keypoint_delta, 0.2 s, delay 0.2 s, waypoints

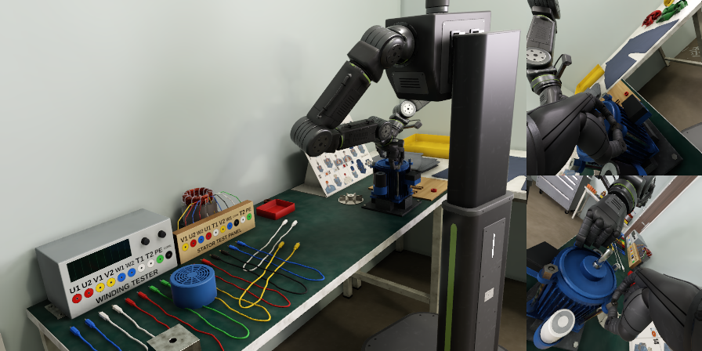R 434 458 1589, -9 99 -6, -83 -11 -54, 3, tips 12 27 90, 15 49 93, 5 37 53, -9 35 48, -18 34 43. L 439 460 1456, 6 99 8, -69 10 -72, 3, tips 16 -27 90, 15 -49 92, 6 -38 53, -8 -34 48, -18 -34 43. Base. Camera 627, -2 29 96, 100 8 0

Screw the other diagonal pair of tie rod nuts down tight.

R500500500505500503497499498t500498500i500501500m500500501r500500500l501499500 L500500500497500497503499504t500502500i500499500m500500501r500500500l500500500 B500500500
